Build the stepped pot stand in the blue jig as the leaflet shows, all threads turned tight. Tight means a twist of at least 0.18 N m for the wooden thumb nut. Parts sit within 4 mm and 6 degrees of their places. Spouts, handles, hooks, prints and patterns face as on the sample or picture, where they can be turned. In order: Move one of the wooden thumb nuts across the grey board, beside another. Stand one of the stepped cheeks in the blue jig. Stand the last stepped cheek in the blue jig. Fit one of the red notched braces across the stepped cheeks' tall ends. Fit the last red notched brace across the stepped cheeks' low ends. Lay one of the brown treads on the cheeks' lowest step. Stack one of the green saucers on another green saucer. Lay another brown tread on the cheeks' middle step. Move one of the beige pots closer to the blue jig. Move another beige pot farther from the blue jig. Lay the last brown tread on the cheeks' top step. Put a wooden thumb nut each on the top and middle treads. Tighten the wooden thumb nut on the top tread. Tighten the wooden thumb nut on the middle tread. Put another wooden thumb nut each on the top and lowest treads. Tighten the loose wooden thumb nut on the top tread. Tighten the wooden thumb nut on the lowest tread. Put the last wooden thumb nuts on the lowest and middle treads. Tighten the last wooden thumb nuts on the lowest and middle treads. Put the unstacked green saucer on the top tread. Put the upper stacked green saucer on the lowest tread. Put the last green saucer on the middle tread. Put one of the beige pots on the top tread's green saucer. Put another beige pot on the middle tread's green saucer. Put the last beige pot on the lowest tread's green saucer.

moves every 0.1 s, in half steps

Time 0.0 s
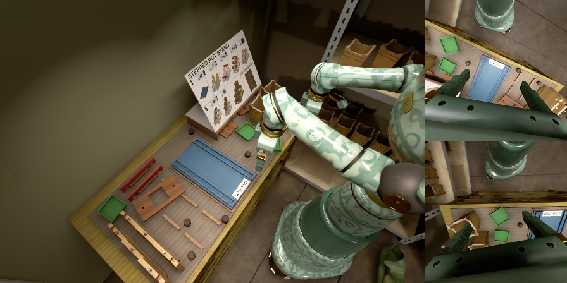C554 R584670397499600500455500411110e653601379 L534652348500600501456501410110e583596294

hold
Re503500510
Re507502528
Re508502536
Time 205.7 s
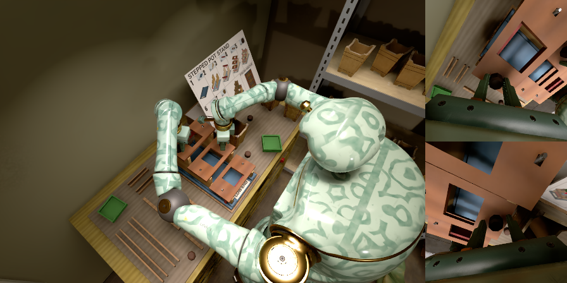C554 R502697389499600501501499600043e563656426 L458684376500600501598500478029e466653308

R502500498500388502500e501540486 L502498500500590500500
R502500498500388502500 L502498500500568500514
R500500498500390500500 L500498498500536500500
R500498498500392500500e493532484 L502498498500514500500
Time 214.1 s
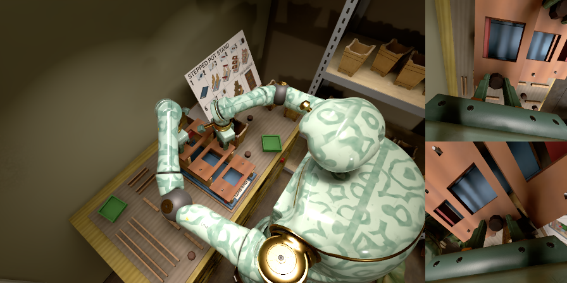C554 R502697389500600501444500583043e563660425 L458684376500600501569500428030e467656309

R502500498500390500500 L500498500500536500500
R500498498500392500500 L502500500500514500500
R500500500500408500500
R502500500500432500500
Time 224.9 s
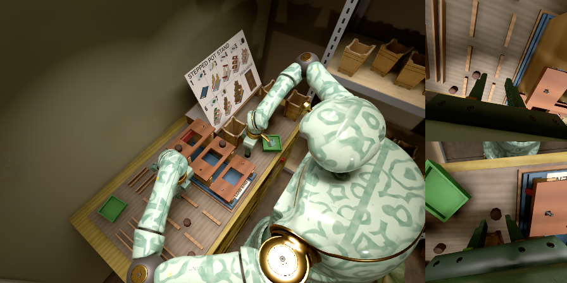C554 R533716394495600503451500413040e586636439 L463700336500600501552499586040e454651263

L509546440500416500500
L509546440498418500500
L507544442498424500500
L507540448500440500500
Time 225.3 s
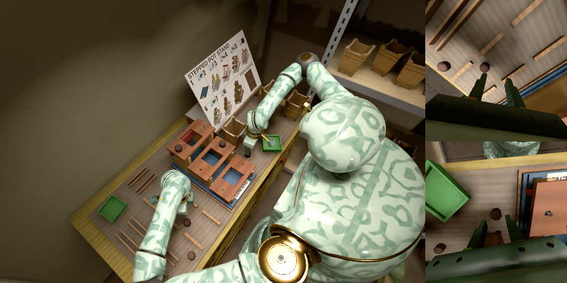C554 R533716394495600503451500413040e586636439 L464709325500600501501499600040e456652251

L506534454500460500500
L504520470500480500500
L501510486
R500500500 L500504496
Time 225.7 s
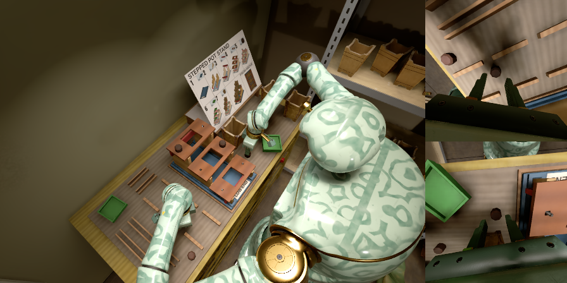C554 R533716394495600503451500413040e586636439 L465715317500600501475499597040e458653244

hold
hold
L502498498
hold
hold
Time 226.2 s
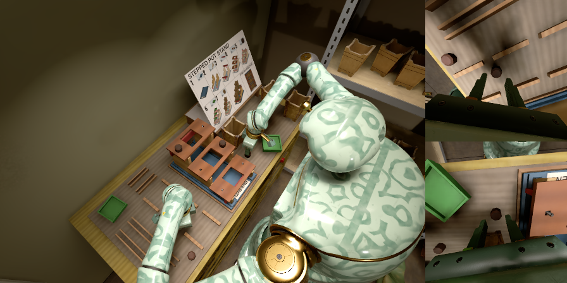C554 R533716394495600503451500413040e586636439 L465715316500600501476499597040e458653244

hold
R500504500 L500504500
R500512500 L500512500
R500528500 L502528498
R500540502 L502542498500500498500
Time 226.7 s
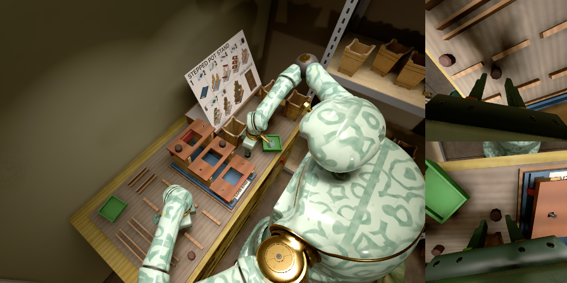C554 R533719394495600503451500413040e585638439 L465718316500600501476499597040e458655244

R498542502 L502544498
R498536502502500502500 L502536500
R500524500 L502524500
R500514500 L500514500
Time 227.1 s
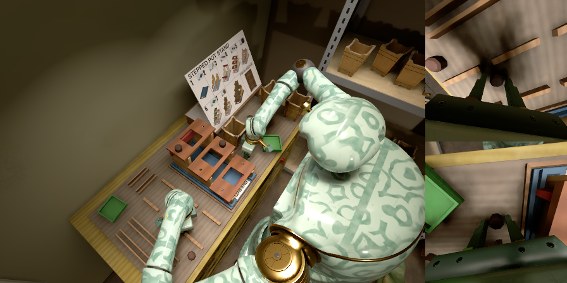C554 R533727394495600503451500413040e584643438 L465726316501600501476500597040e459659245

R500506500
hold
hold
R502498500500500500460 L502500498500500500460
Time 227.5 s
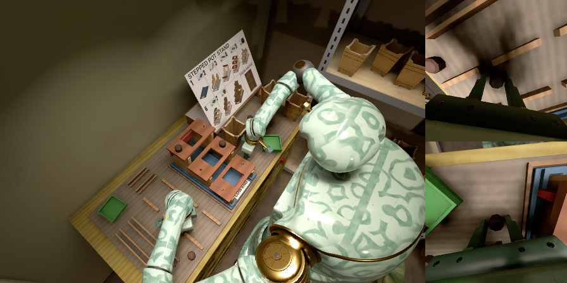C554 R533728394495600503451500413040e584644438 L465727316500600501476499597040e459659245

hold
hold
R500500498 L500500500
hold
hold
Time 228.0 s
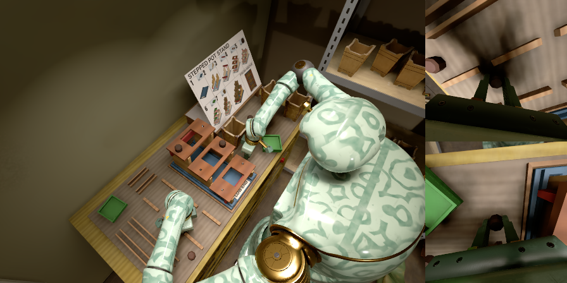C554 R533728394495600503451500413028e584644438 L465727316501600501476499597028e459659245

hold
R500490500 L500492500
R500480500500498500500 L502482500500498500500
R500460500500484498500 L510468506500480500500
R502440500500466498500 L517458513500458502500
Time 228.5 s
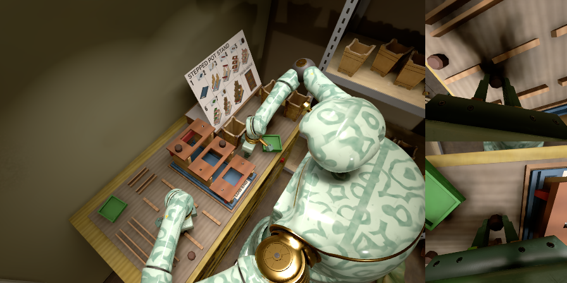C554 R533723394495600503455501411028e584641438 L466723317501600501470499596028e459658245

R500428500502440496500 L527456521500434500500
R498426500502416496500 L537462526500418500500
R492426500502406494500 L539468530500412500500
R488428501502406494500 L541470530500410500500
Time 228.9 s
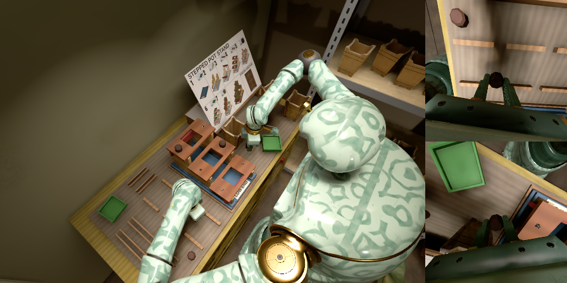C554 R532708394496600502507503400028e586632439 L473715322500600501425499566028e456654251

R478428505502404494500 L540472532500408500500
R470432506500404496500 L540474532500408500500
R462436508500404496500 L540472532500408498500
R455444510500406496500 L540472532500410498500
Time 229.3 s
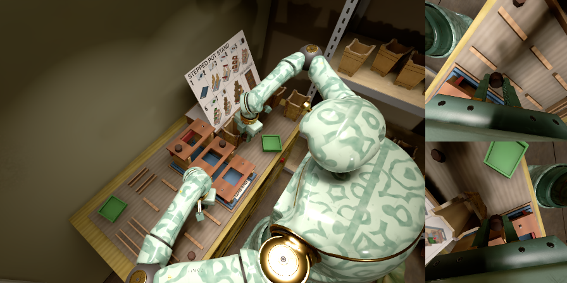C554 R527695395498600501563502423028e584627438 L480710328500600501401499514028e454649262

R447450511500404496500 L540472532500410500500
R441458513498404498500 L541474530500410500500
R435464515498404498500 L542474532500408500500e499468554
R433470515498406498500 L542474532502408500500
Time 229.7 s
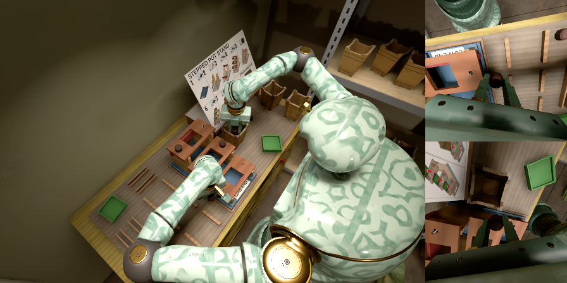C554 R514684398501600500600499490028e576627435 L490704335500600500418500443028e453642274

R433474515498406500500 L541476530502410500500
R433476515498406500500 L541480528500416498500
R433476517498404500500 L539494528500432498500
R429476516496404500500 L533508524500452500500
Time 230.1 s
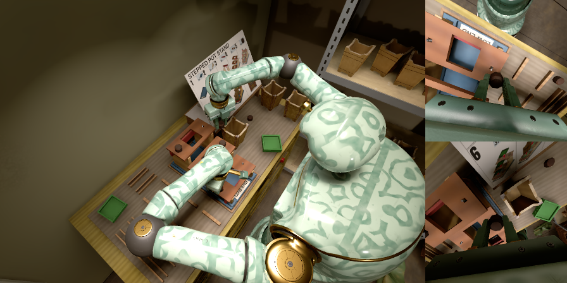C554 R499678402503600500582497557028e564631429 L499701342500600500464500407028e455634285

R431480517496408500500 L519512513500476500500
R433484515496414502500 L506508504502492500500
R439498513498432502500 L500506500
R451514510500458502500
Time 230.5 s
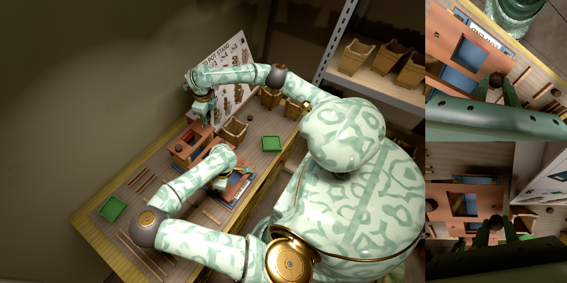C554 R485676405505600498536500593028e552635420 L501703344500600501474501403028e456634288

R472516507502480502500
R490512503502494500500
R500506502
hold
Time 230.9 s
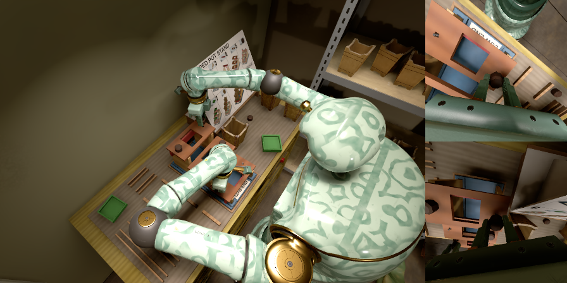C554 R481678406505600499527500596028e549638417 L501703344500600501474501403028e456634288

hold
hold
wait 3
R500504500 L500502500
R502508500 L500508500
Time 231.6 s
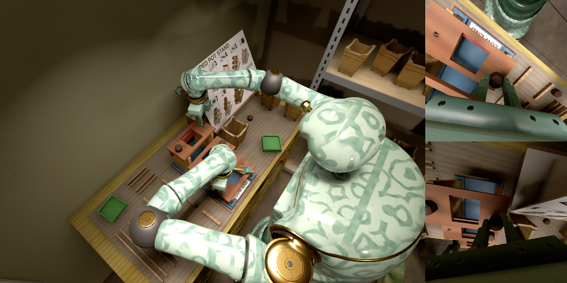C554 R481679406505600499527499596028e549638417 L501703344500600501474501403028e456635288

R502514498 L500514500
R502518500 L500516500
R500518500 L500516500
R500514500 L502514500
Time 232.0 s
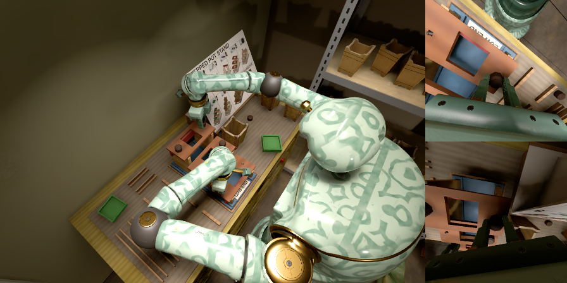C554 R481683406505600499527499596028e549641417 L500707344500600501474501403028e456637289

R502510498 L502510500e500516500
R502508500 L502512500
hold
hold
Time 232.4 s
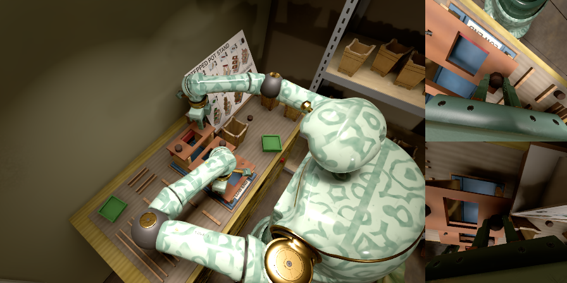C554 R482684406505600499527499596028e549642417 L500707344500600501474500403028e456638289

R502502500500528500500 L502506500
R502502500500560500500 L502500500
R502502500500588500500 L502492502
R502502500500602500500 L504494504
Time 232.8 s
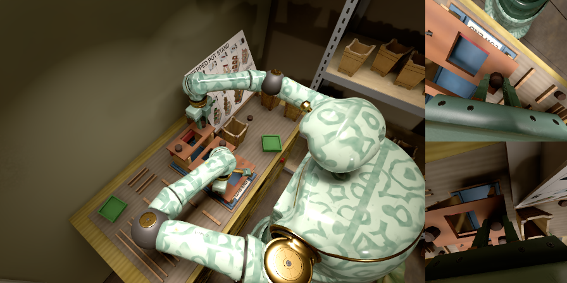C554 R482684406504600497568500573028e550640419 L501707344500600501474501403028e456638289

R502502500500610500500 L502498504
R502502500500610500500 L500498504
R502502500498612500500 L498498502
R502502500498612500500 L496498502
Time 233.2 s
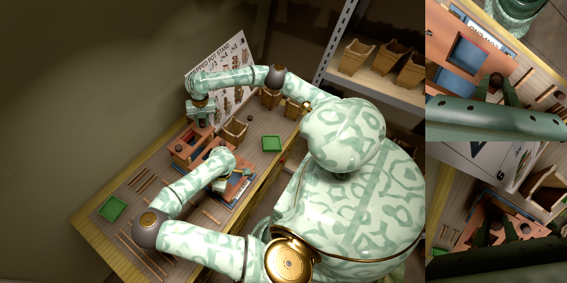C554 R482684406500600495600501502028e553635421 L500707344500600501474501403028e456638289

R502502500500610500500 L496498500
R502502500500610500500 L498498496
R502502500500612500500 L500498496
R502502500500610500500 L502500496
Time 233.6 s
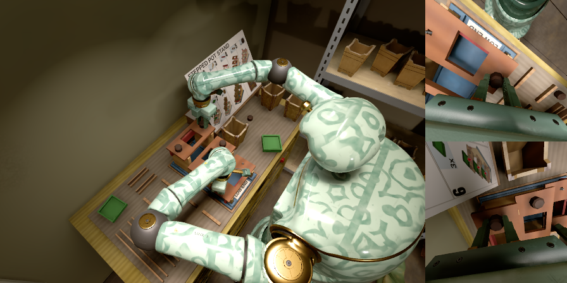C554 R482684406495600496571501430028e555630422 L500707344500600501474501403028e456638288

R502502500500610500500 L504500498
R502500498500612500500 L506500498
R502500498500612500500 L506498500
R500500498500610500500 L504498502
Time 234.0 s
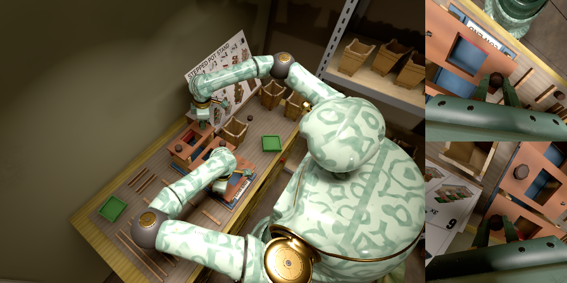C554 R481684406494600501498501400028e556623422 L501707344500600501474501403028e456638289

R502500498500610500500
R500500498500612500500e493462480 L498500502
R500500498498610500500 L498502502
R500500498500610500500 L500504500
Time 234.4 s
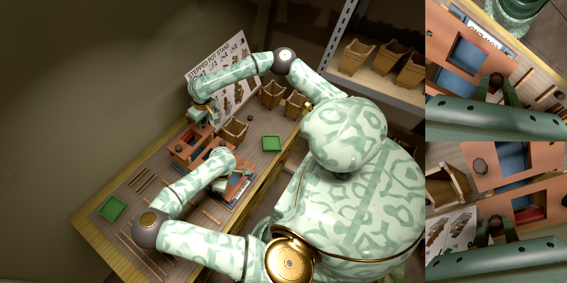C554 R481684406496600505426500433028e554616418 L501707344500600501474501403028e456638288

R500500498500608500500 L500506500
R500500498500610500500e491494488 L500506500
R500500498500610500500
R500500498500612500500
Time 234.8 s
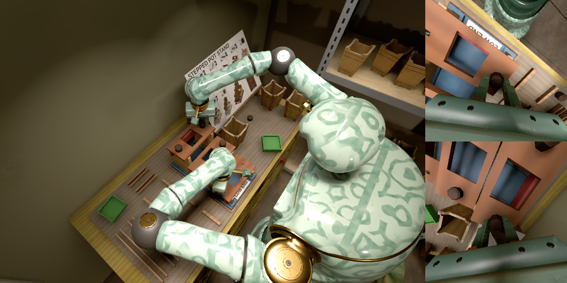C554 R482684406500600507400500507028e551613414 L501708344500600501474501403028e456639289

R500500498500610500500
R500500498500606500500
R500500498500588500500
R500500498500568500515e489484477
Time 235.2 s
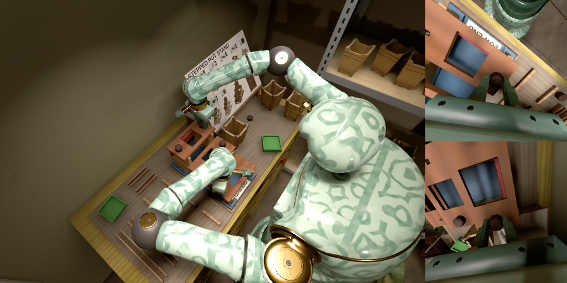C554 R482684406504600505428500570034e549609409 L501708344500600501474501403028e456639289

R500500498500538500500
hold
hold
hold
hold
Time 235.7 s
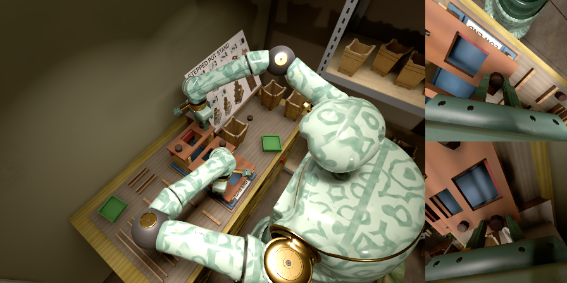C554 R482684406505600504437499577043e548608407 L501708344500600501474501403028e456639289

R500500500500472500500 L500500500500530500500
R500500502500440500500 L500500502500564500500
R500500502500412500500 L502500502500592500500
R500500500500398500500 L502500502500606500500e500532494
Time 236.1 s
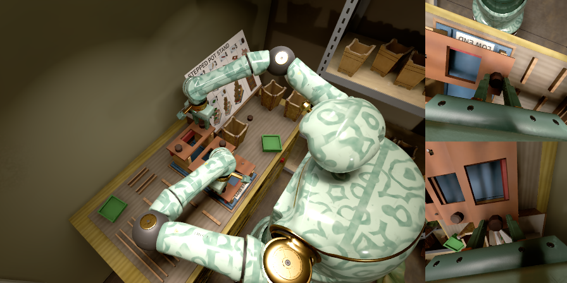C554 R481684406503600506417500556043e549610410 L501708344500600501446501416028e456641288

R498500500500392500500 L502500502500614500500
R500500500500392500500 L502500502500614500500
R500500500498390500500 L502500502500616500500
R500498500500390500500 L502500502500616500500
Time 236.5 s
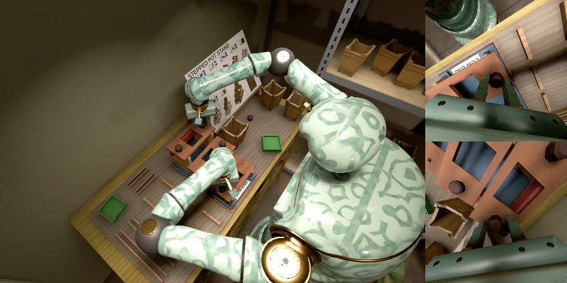C554 R481684406498600506404500471043e552616416 L501708344500600501400500493028e456647287

R500500500500388500500 L502500500500618500500e504534496
R500500498500388500500 L502500500500618500500
R500500498500392500500 L502500500500616500500
R500500498500392500500 L502500500500614500500e506532498
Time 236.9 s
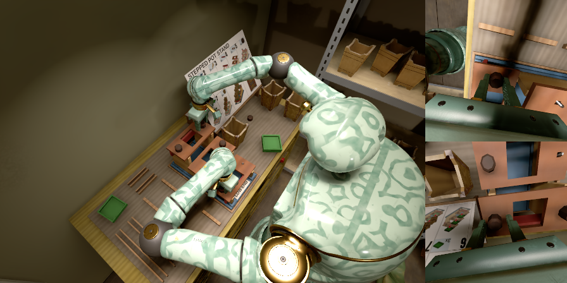C554 R481684405494600503455500411043e554623420 L501708344500600500429500571028e457653286

R500500498500390500500 L502500500500616500500
R500500498500392500500 L502500500500616500500
R500500498500390500500 L502500500500616500500e510532499
R502500498500390500500 L500500498500616500500
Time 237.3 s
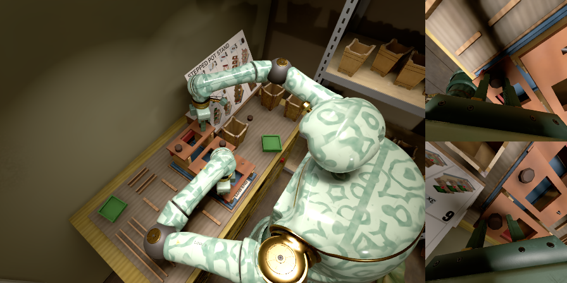C554 R481684405494600498534500406043e555630422 L501708343500600500507500600028e458660285

R502500498500390500500 L500500498500614500500
R502500498500388500500 L500500498500616502500e512534499
R502500498500390500500 L500500500500616500500
R502500498500390500500 L500500500500618500500
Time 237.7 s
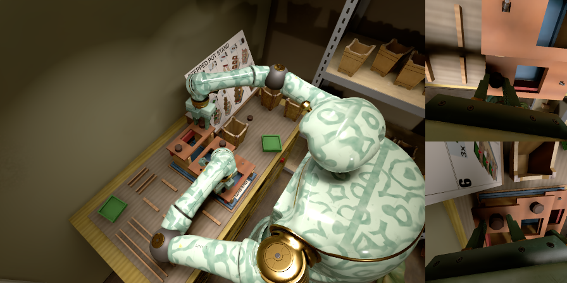C554 R481684405498600495591500460043e553637421 L501708343500600500579500562028e460667285

R502498498500390500500 L500500500500616500500e514534499
R502500498500388500500 L500500500500616500500
R502500500500390502500 L500500500500616500500
R502498500500396502500e492510492 L500500500500616500500
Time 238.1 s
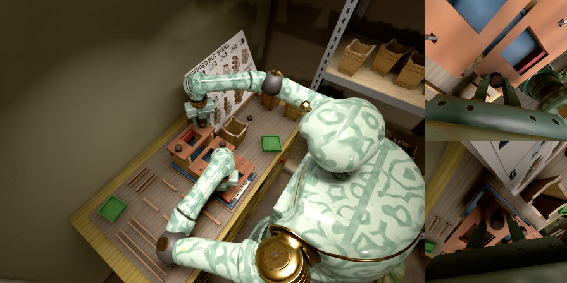C554 R481684405502600495592500539043e551642419 L501708343500600500598500481028e463673284

R504500500500412500500 L500500500500616500500e506510498
R502498500502432500500 L500500500500616500500
R502500500500462500500 L500500500500616500500
R500500500500486500500 L500500500500612500500
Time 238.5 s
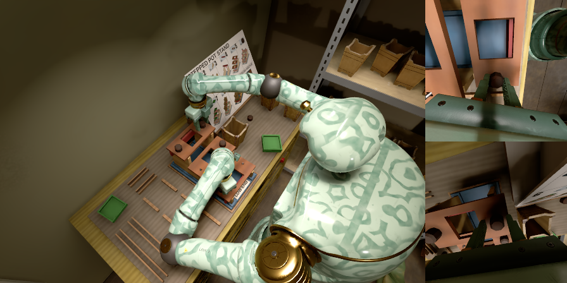C554 R481684405505600497562500578043e549643417 L500709343500600500551500414028e465677284

L500500500500594500500
L502500500500572500515
L502500500500540500500
hold
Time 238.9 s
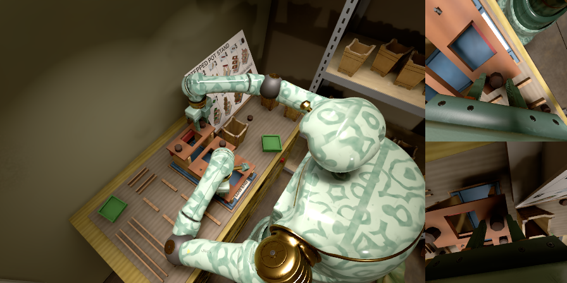C554 R481684405505600497562499579043e549643417 L500709343500600500500500400043e468680284

hold
hold
hold
R502498502504500506477 L500500500500472500500
R504498502507500510500 L500500500500440500500
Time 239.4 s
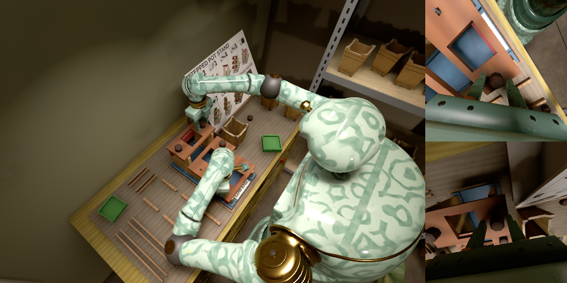C554 R481684405503600498562500579035e550643418 L500709343500600500507500400043e467680284

L500498500500414500500e486480497
R502498498502506502500 L500498498500400500500
R502498498500530502500 L502498498500394500500
R502498498500558500500 L502498498500394500500e484470499
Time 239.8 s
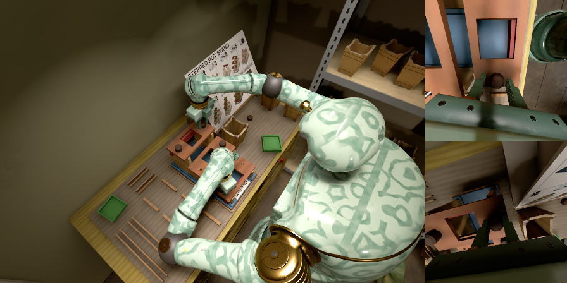C554 R481684406500600500568500573029e552643420 L500709343500600500569500428043e464674284

R502498498500582500500 L502498498502392500500
R502498498500600500500 L502500498500392500500
R502498498500610500500 L500498500500392500500e486470503
R502498498500612500500 L500498500500392500500
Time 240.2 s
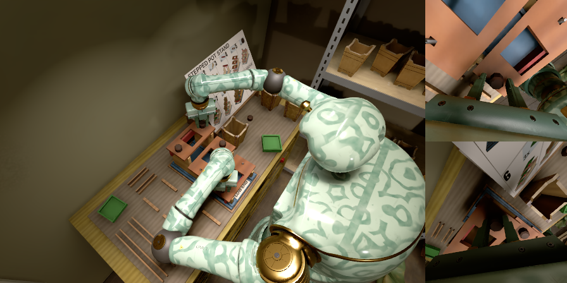C554 R481684406499600500599501513028e552638420 L500709343500600500600500499043e461668284

R502498498500608500500 L502498500500392500500
R502498498500608500500 L502498498500392500500e492472504
R502498498500608500500 L502500498500394500500
R502498498500610500500 L500500498500392500500
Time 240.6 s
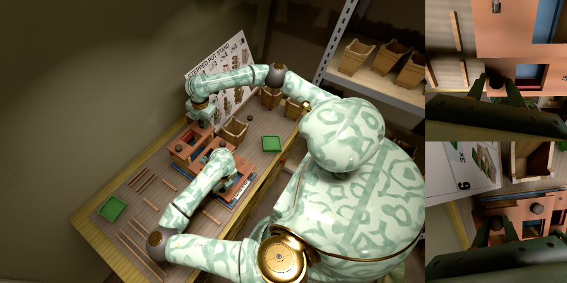C554 R481684406499600501579501439028e553633421 L500709343500600500572500570043e458662285

R502498498500610500500 L500498500500390500500
R502498498500610500500 L502498500500390500500e494474504
R502498498500608500500 L502498500500392500500
R502498498500610500500 L502498500500392500500
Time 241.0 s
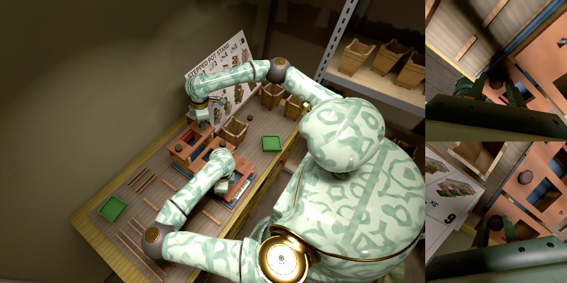C554 R481684406499600501511501401028e553627420 L500709344500600500500500600043e457656285

R502498498500610500500 L500498498500392500500
R502498498500610500500e497464488 L502498498500392500500e498476504
R500498498500610500500 L502498498500392500500
R502498498498608500500 L502500500500394500500
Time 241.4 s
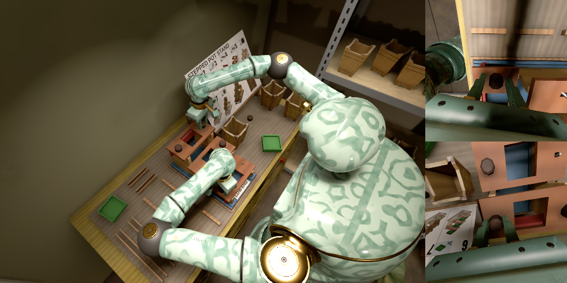C554 R481684406500600501436501424028e552620418 L501709343500600501429500570043e456650286

R502498498498610500500 L500500500500392500500
R502498498500610500500 L500498500500394500500e498478504
R502498498500608500500e495482490 L502498498500412500500
R500498498500610500500 L502498498500432500500
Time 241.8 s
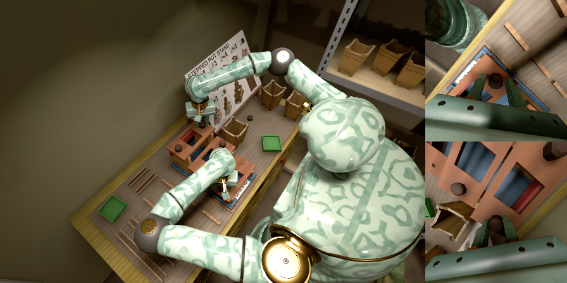C554 R481684406500600501400500493028e552615415 L500709344500600501400500504043e456645287

R500498498500610500500 L502498500500462500500
R502498498500606500500
R502498498500590500500
R502498498500566500515
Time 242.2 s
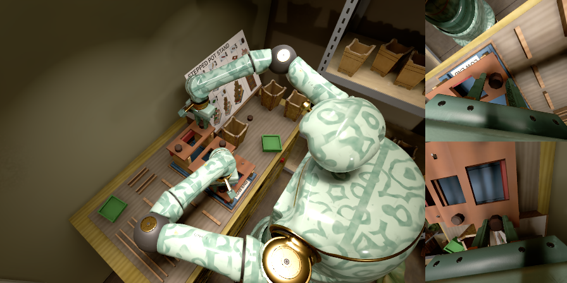C554 R481685406500600500422499563028e551610412 L500709344500600500401500487043e456644288

R502498498500538500500
hold
R500498500
hold
